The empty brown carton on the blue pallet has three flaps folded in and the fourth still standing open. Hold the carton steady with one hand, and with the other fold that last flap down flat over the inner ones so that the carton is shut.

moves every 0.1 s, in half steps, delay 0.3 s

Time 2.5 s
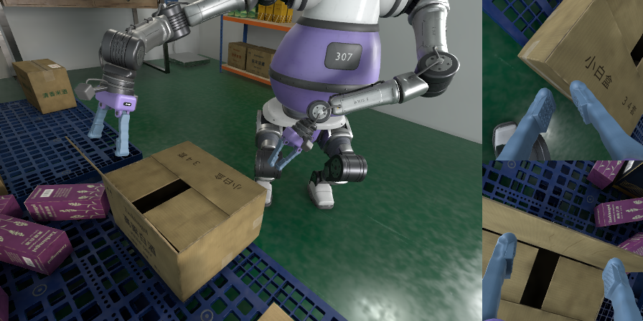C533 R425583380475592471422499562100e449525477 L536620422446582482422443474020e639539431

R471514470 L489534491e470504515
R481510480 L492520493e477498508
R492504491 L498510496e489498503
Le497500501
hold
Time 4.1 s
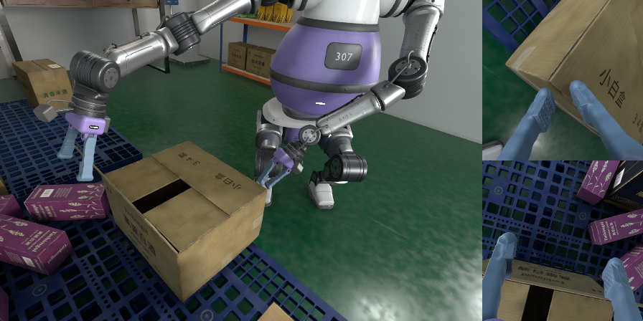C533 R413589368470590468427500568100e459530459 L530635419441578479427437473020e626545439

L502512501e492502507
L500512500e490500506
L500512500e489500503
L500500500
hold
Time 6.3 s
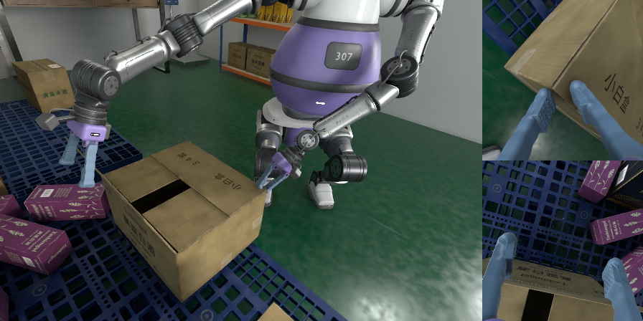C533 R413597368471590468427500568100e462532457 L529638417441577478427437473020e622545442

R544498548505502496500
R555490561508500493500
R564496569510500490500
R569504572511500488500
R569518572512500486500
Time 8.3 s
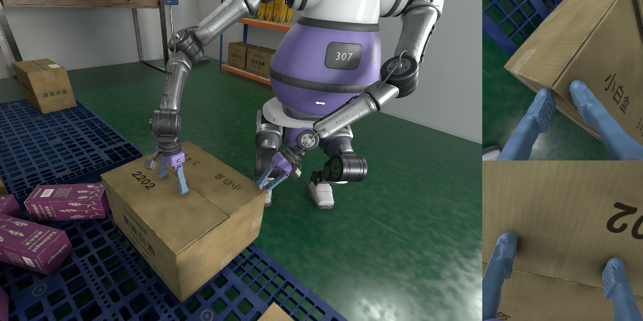C533 R455635413500600500427500568100e458544485 L529638417441577478427437473020e622545442

R500504500
R500504500
R500504500
R500506500
hold
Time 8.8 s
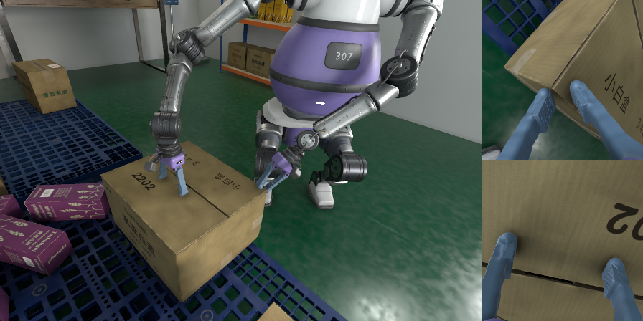C533 R455636413500600500427500568100e459545484 L529638417441577478427437473020e622545442

hold
R502490501 L510492503501500498513
R502472501 L518478505501500498537
R502448504 L526460508
R505434507 L532448512500500500540
R511428513 L540440514500500500540
R515426518 L542438515500500500539
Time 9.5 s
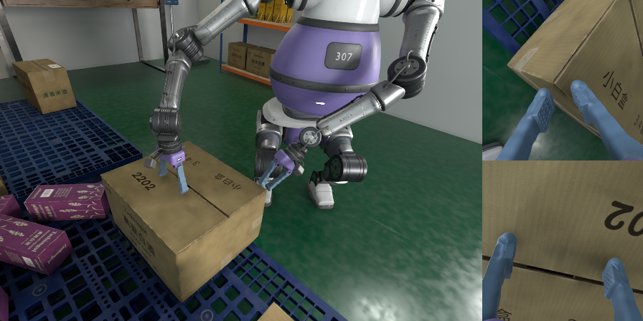C533 R455632413500600500427500568100e458543485 L531635418441578478427437473030e626544439

R519430520 L542442515
R524440523 L540448514
R523452525501500498500 L536458514
R519462520 L528466511
R514476515 L519478506
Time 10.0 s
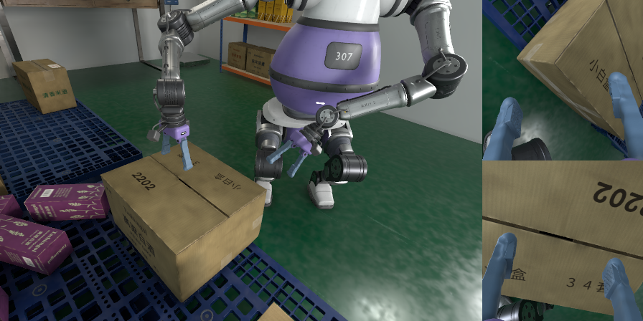C533 R459613417499600500427500568100e449531491 L543619422441578478427437473100e645540431

R510486510 L511486504
R504494505 L505494503e505492496
Le500494496
R500500500e498494496
L500500500
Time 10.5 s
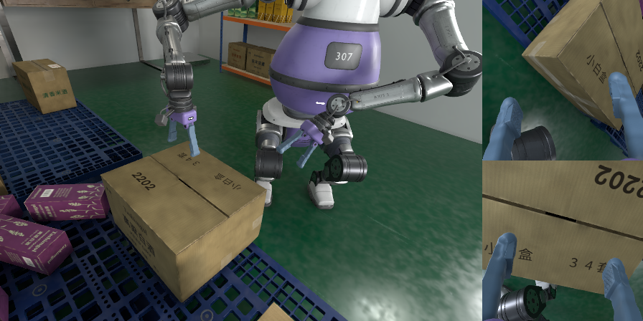C533 R464605422500600500427500568100e445522495 L549611424441578478427437473100e654537428

hold
hold
hold
hold
hold
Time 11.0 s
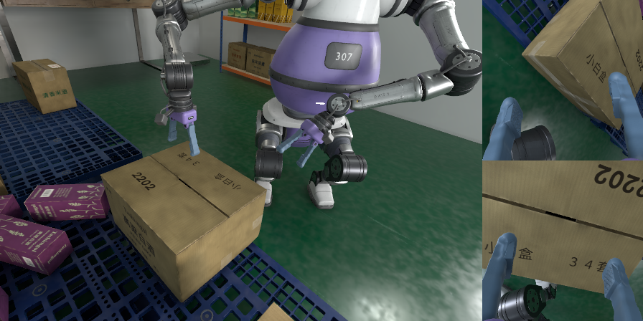C533 R464605422500600500427500568100e445521494 L549611425441578478427437473100e654536428

hold
hold
hold
hold
hold
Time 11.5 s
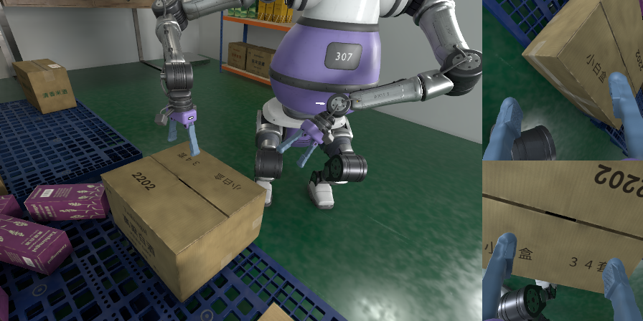C533 R464605422500600500427500568100e445521494 L549611424441578478427437473100e654536428

done
